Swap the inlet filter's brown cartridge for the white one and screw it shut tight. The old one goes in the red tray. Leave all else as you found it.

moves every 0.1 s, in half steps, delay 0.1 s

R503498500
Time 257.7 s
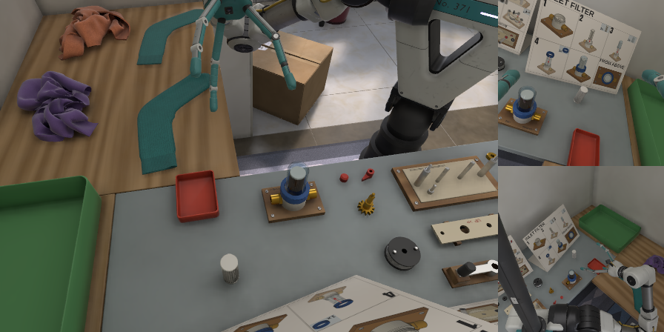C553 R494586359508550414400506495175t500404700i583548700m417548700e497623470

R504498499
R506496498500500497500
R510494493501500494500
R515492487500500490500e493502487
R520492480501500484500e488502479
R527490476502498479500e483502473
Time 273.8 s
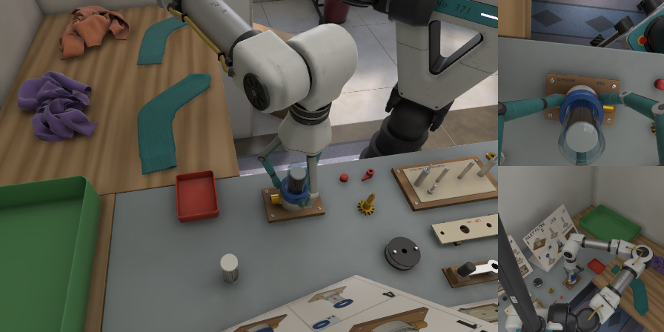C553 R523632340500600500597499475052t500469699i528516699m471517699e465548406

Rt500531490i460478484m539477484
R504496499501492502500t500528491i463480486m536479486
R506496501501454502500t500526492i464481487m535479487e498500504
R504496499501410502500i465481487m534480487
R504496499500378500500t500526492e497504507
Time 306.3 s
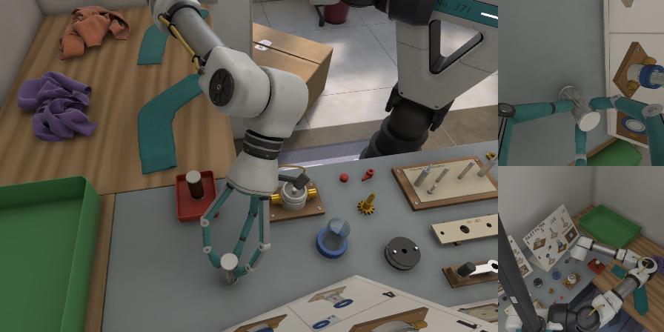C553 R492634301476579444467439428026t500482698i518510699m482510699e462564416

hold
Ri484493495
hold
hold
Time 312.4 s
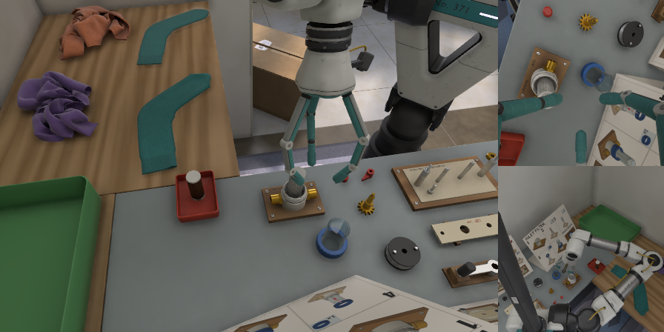C553 R530608329504595470507470405056t500466699i530517699m470517699e464547411

R556550423542500507500e561498341
R537568449533502506500e547516387
R519570472525502504500e528524433
R509552491
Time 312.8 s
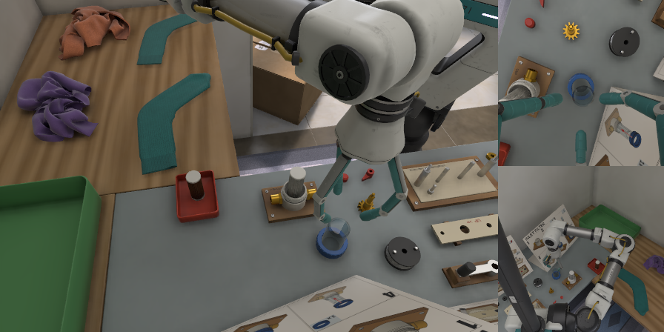C553 R539615316501600495507494400056t500466699i530517699m470517699e474545380

hold
hold
hold
hold
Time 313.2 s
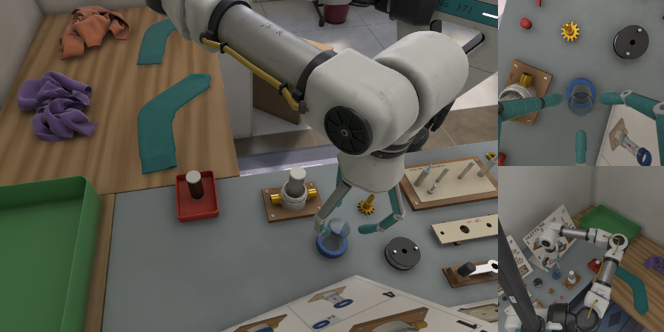C553 R540621316500600500506500400056t500466699i530517699m470517699e476548376

R503526500
R503554500
R501570502
R501564502
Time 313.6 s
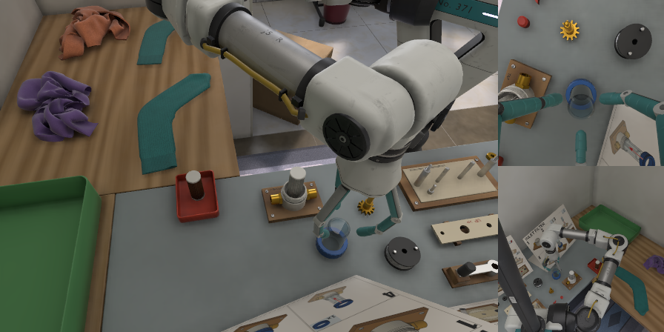C553 R540625316500600500506500400056t500466699i530517699m470517699e476550376

R504542502
hold
hold
Rt500502500i498499500m502499500
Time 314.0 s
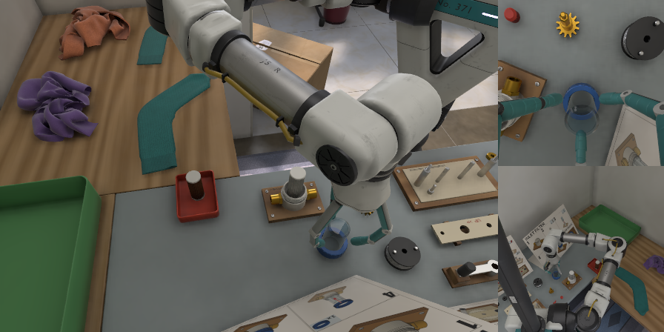C553 R540634316500600500506500400056t500466699i530517699m470517699e475555375

Rt500508500i493496500m507496500
Rt500502500i499499500m501500500
Rt500505499i493496499m507496499
Rt500502500i498499500m501499500
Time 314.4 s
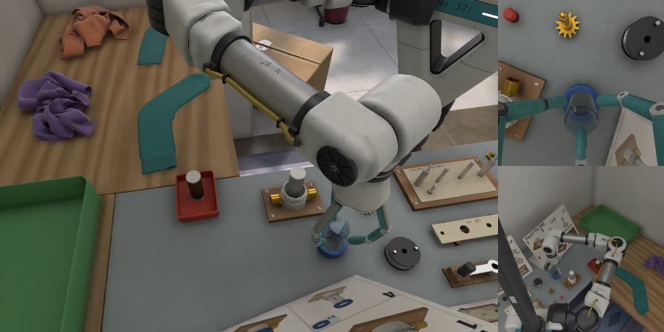C553 R540634316500600500506500400046t500471699i525515699m474515699e475555375

Rt500504500i496498500m503498500
Rt500503501i497498501m503498501
Rt500504500
Rt500502499i496498499m504498499
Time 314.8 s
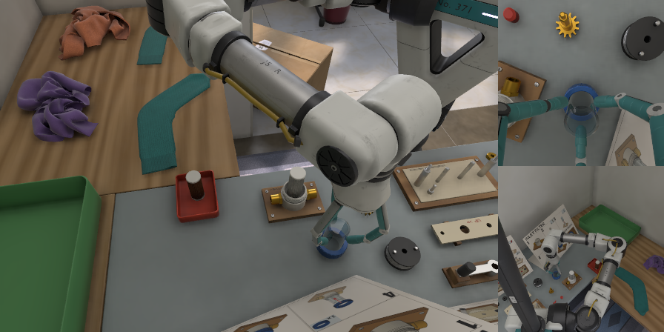C553 R540634316500600500506500400039t500475699i522513699m477513699e475555375

Rt500508497i488493496m511494496
Rt500514496i481489493m518490493
Rt500514496i480489493m519489493
hold
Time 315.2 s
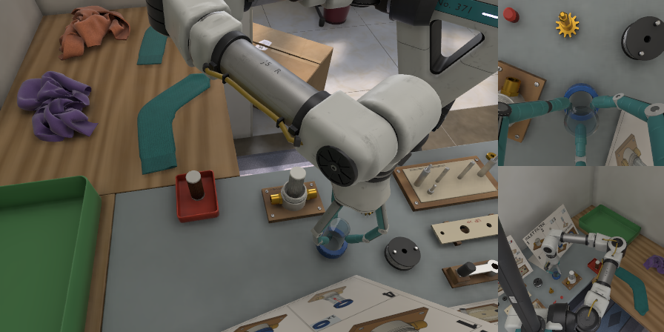C553 R540634316500600500506500400035t500477698i521512699m479512699e475555375

Ri480489493
Rm519490493
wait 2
R503472500
R503442500
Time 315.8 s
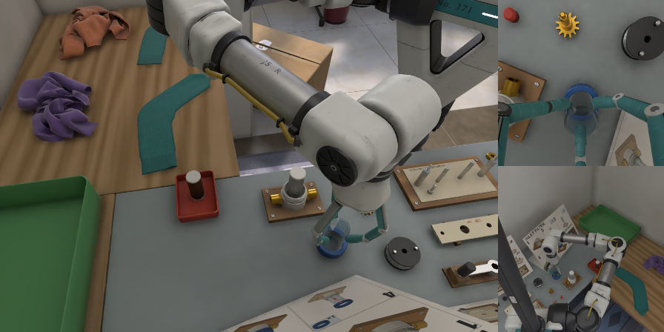C553 R540634316500600500506500400034t500477698i520512699m479512699e475555375

R503410500
R503390500500502500500e502444513
R500380503500504500500
R497378510500506500500
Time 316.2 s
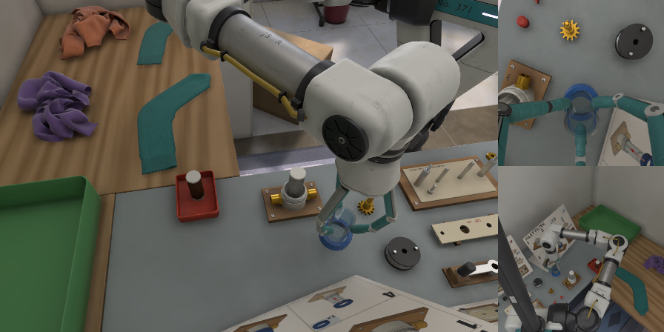C553 R540622316500600500506500400034t500477698i520511699m479512699e476549376

R482390530500506500500
R466408552501506502500
R448440574501506502500
R438466589500506500500e455500606
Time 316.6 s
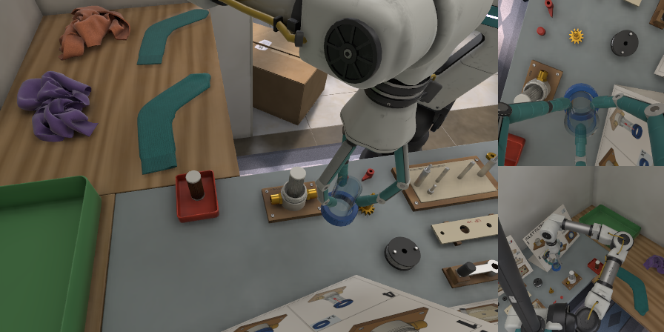C553 R537603320500600500503500400034t500477698i520511699m479512699e475540382

R436492593502506499500e454514611
R440504585e462516608
R458520562e473524576
R477530536e483522549
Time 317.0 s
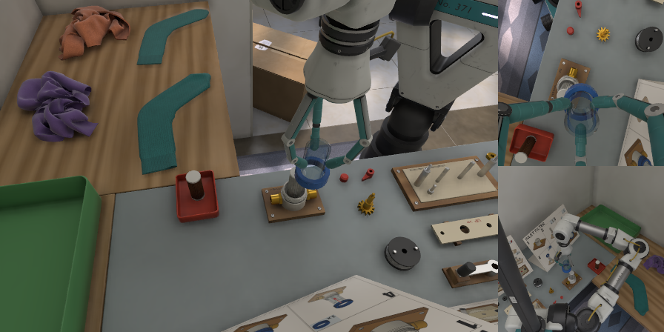C553 R526600335500600499499499400034t500477698i520511699m479512699e468541400

R492526516e490518524
R499514506e495512511
hold
Ri479490492
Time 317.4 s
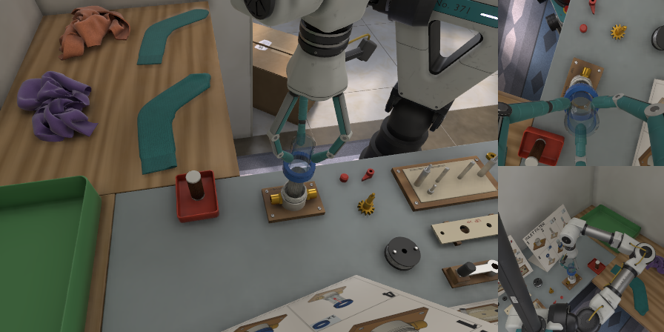C553 R523604340500600500499500400034t500477698i520511699m479512699e466543406

hold
hold
hold
R504502502i481490493m520491493
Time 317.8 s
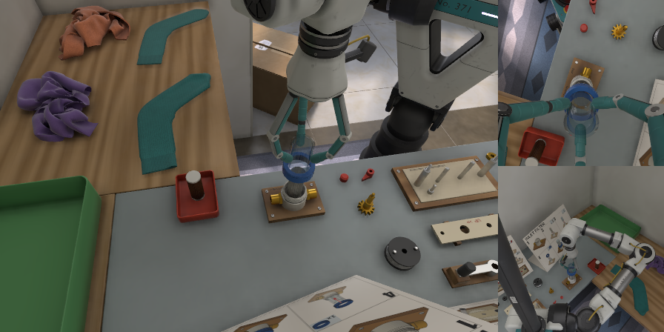C553 R523604340500600500499500400034t500477698i520512699m478511699e466544406

R504506502
R504510502
R503510500
R503512500
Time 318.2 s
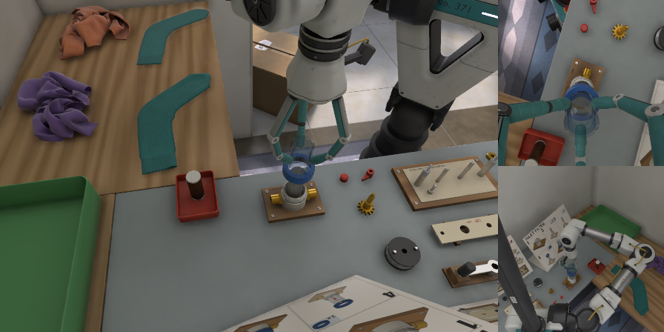C553 R523606340500600500499500400034t500477698i520512699m479512699e466544406

R503512500
hold
R504504499
hold
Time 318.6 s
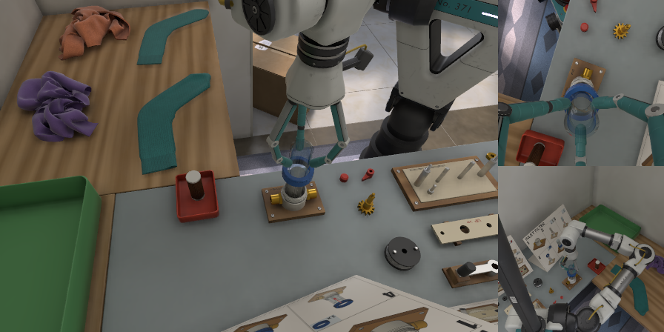C553 R523608340500600500499500400034t500477698i520512699m479512699e466545406

hold
hold
R503512500
R503526500
R503538500
